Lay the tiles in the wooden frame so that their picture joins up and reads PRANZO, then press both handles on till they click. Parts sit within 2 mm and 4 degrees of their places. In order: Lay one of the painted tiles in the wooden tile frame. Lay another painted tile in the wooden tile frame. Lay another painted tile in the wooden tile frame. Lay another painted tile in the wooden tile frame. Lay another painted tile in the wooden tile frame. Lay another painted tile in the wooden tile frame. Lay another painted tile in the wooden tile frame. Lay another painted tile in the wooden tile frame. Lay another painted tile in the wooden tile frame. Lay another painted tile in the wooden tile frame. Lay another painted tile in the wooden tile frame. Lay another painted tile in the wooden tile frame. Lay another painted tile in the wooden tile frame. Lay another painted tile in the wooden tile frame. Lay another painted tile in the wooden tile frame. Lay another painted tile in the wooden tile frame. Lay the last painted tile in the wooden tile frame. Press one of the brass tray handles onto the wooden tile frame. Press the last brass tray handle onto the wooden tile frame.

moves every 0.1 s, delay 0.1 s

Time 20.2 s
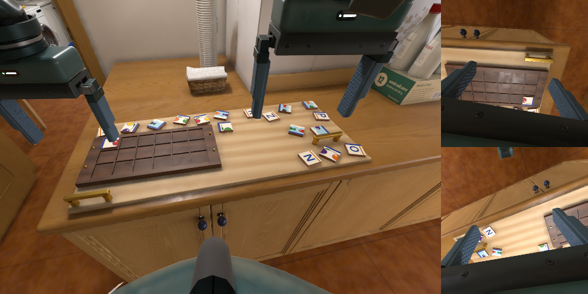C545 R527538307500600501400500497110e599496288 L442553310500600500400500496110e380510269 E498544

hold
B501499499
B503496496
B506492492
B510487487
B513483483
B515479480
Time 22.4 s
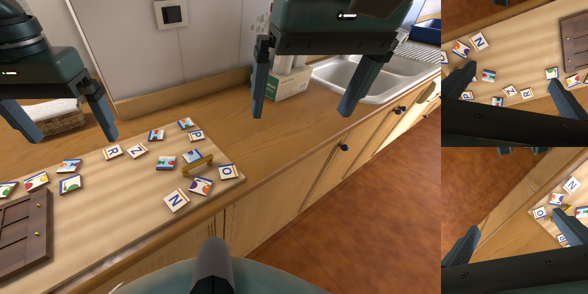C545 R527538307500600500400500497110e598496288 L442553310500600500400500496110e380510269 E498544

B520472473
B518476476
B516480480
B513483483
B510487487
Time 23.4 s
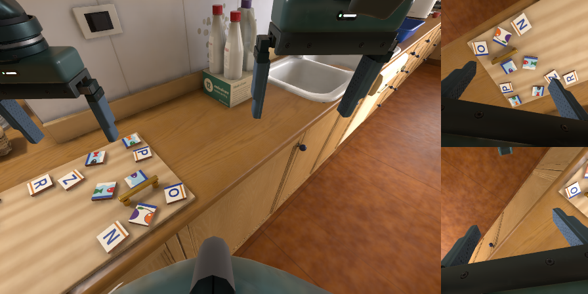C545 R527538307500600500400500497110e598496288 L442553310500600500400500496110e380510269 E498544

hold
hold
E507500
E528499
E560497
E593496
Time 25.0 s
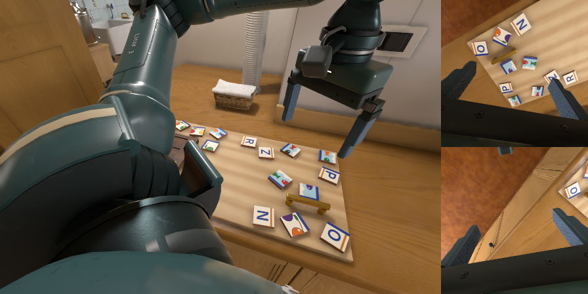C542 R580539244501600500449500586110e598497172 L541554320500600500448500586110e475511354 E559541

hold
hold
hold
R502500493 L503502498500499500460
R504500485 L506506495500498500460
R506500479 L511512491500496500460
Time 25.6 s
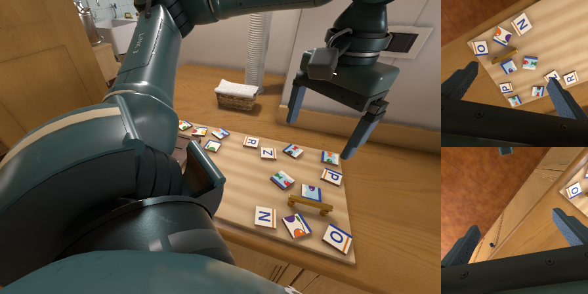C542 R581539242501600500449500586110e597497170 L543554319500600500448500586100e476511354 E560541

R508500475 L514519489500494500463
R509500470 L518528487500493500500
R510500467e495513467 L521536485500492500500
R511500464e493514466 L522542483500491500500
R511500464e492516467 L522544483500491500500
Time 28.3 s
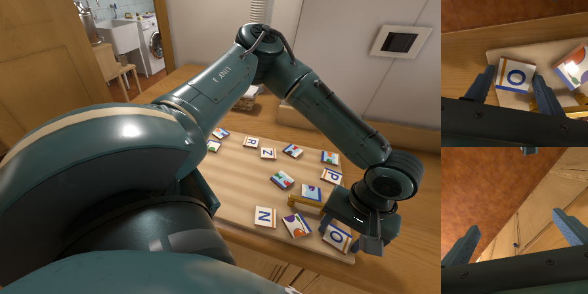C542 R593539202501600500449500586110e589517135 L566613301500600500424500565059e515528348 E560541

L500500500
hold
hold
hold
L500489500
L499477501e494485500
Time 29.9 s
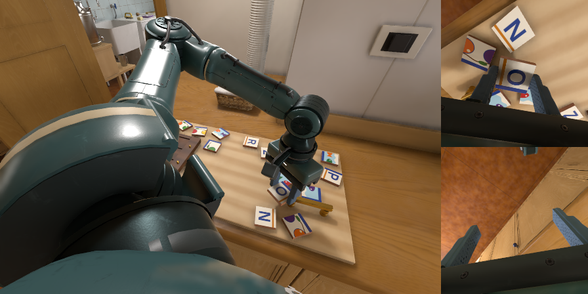C542 R593539202501600500449500586110e589517135 L535601326501600499454501589049e469528359 E560541

L445500537501518501500
L445501538501518501500
L445501537501518500500
L444500536501518501500
L443500535501518501500
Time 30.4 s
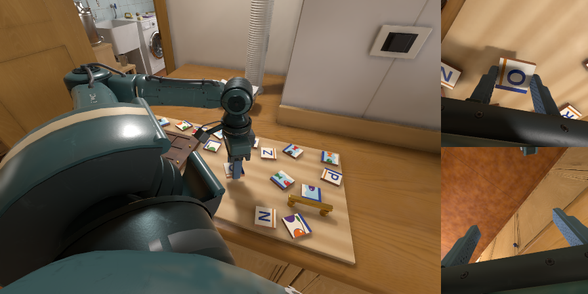C542 R593539202501600500449500586110e590517135 L506601345501600500486500599049e430547345 E560541

L442500534500518501500e465521458
L441500534500518501500e472516461
L443500533501518501500e476501467
L449501528501515501500
L457501523501513501500
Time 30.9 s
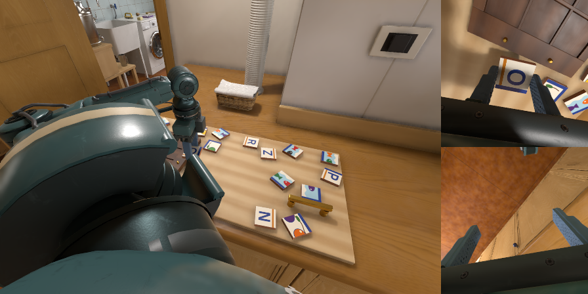C542 R593539202501600500449500586110e590517135 L475602362500600499520500598049e412557323 E560541

L468503518501510500500
L479506512501506500500
L489504506500503501500
hold
L500500501
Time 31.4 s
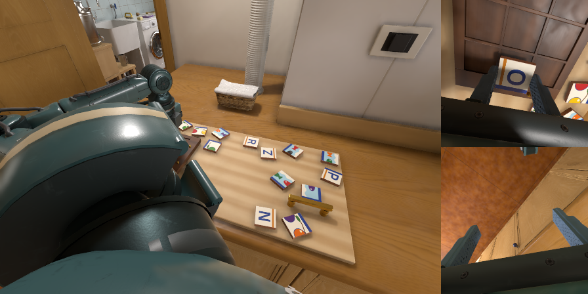C542 R593539202501600500449500586110e590517135 L460603370500600500535500594049e407555316 E560541

hold
hold
L500504499
L499508499501500501500
L499508499
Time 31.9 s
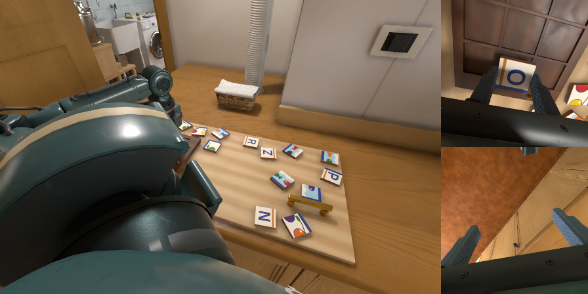C542 R593539202501600500449500586110e589517135 L459605370499600500535500594049e407555317 E560541

L499507500
L500507500e501503500
L500506500e501503500
L500504500e500502499
L500503500500500500510
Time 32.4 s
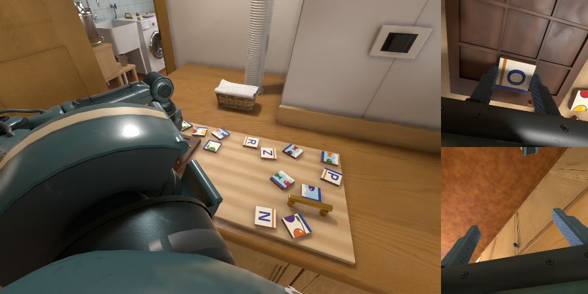C542 R593539202501600500449500586110e590517135 L459608370498600500535500594049e407556316 E560541

hold
L500500500
hold
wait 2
L500490500
L501482500
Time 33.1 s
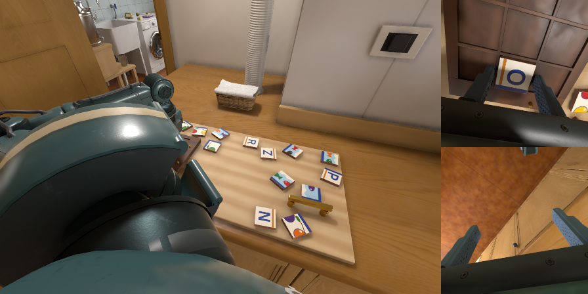C542 R593539202501600500449500586110e589517135 L459609370498600501535500594059e407556316 E560541

L508485499
L518493499
L532497499e512499522
L544499499e518498530
L554500498500501500500e525491538
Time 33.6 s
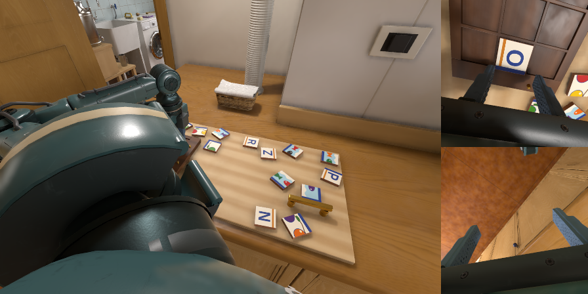C542 R593539202501600500449500586110e590517135 L465603370498600501535500594059e410554322 E560541

L563500498e533486544
L566500497499501500500
L567499498
L567500497500501499500
L565500497500501499500
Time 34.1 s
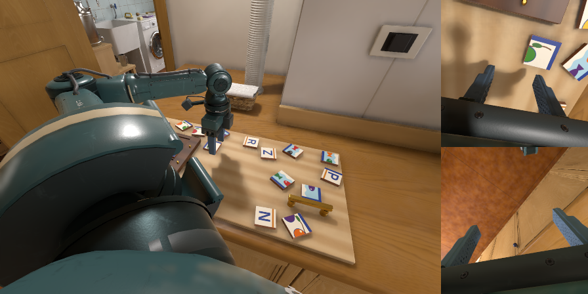C542 R593539202501600500449500586110e590517135 L500603369498600500537501593059e430545345 E560541

L566499497500501499500
L567499497500501499500
L566500498500501499500e566482515
L566500498500501499500e566484508
L567499498500501499500e567489502
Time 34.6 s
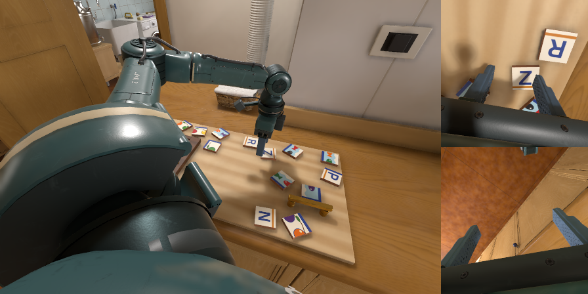C542 R593539202501600500449501586110e589517135 L536603368498600500538501592059e463535359 E560541

L566499498e566495496
L566499498500502499500
L566500498
L559500498
L549500498
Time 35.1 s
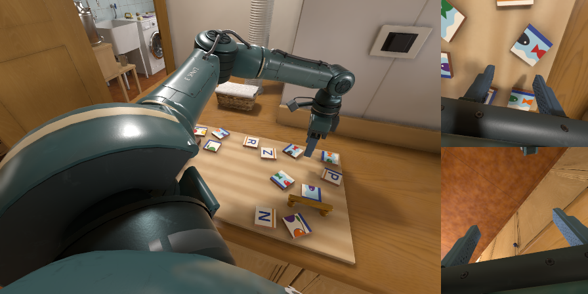C542 R593539202501600500449500586110e590517135 L572603366499600500540501592059e500532356 E560541

L535502500
L523504500500501499500
L511503501
hold
hold
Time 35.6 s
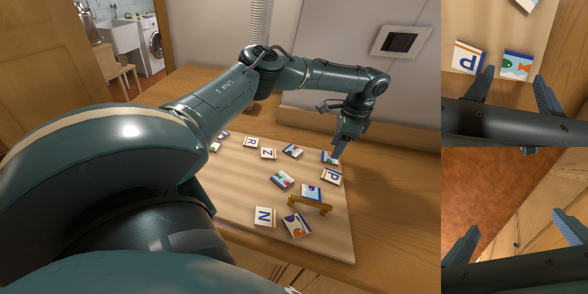C542 R593539202501600500449500586110e589517135 L589604366499600500541501591059e518536348 E560541

hold
hold
hold
L500499501
hold
L500500501
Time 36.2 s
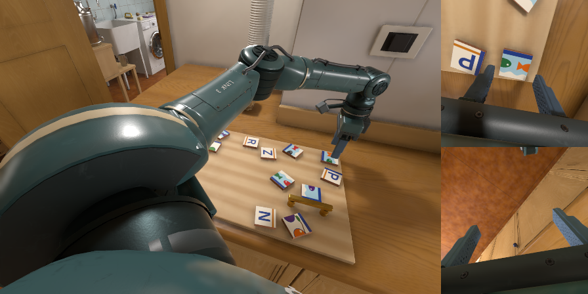C542 R593539202501600500449500586110e590517135 L589604366499600500541500591059e518536348 E560541

hold
hold
L499513500e503502499
L499525501
L499523501
L500514500
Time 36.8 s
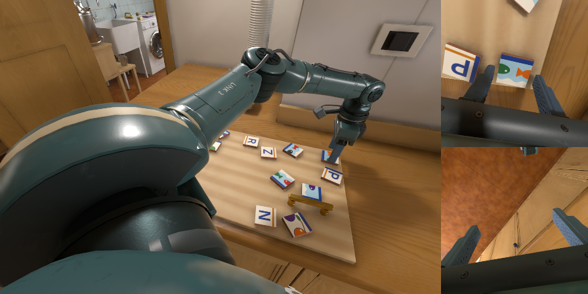C542 R593538202501600500449500586110e589517135 L589610367499600500541500591059e518537347 E560541

L500506500
hold
hold
L500501500500500500483
hold
L500500500
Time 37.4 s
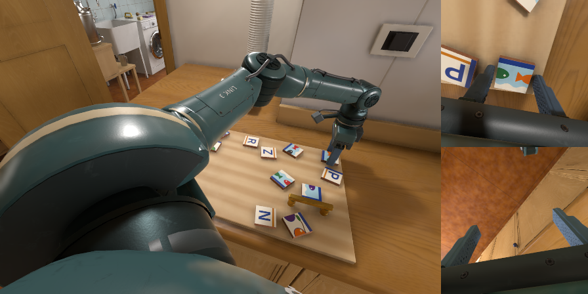C542 R593538202501600500449500586110e590517135 L589612367499600500541500591059e519539347 E560541

hold
hold
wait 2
L500488500
L498477500
L491474500500498500500
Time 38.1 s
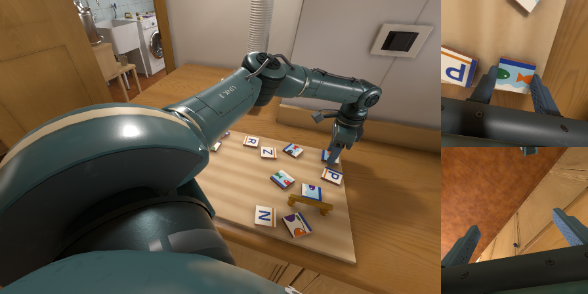C542 R593538202501600500449500586110e589517135 L589612366499600500541500591049e518538347 E560541

L482479501500495500500
L469487501500492500500
L457495502500489501500e456489519
L445500502500485501500e446490519
L437501502500483500500e438495517
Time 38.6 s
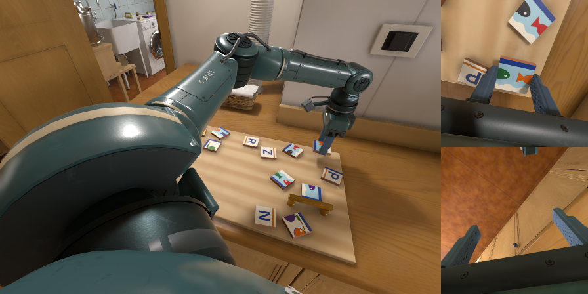C542 R593538202501600500449500586110e589517135 L576602367499600501530500595049e503532355 E560541

L433501503500482500500e433499512
L433500503500482501500e434503506
L432500502499482501500e434509500
L433499503499482500500e433513494
L433501503500482501500
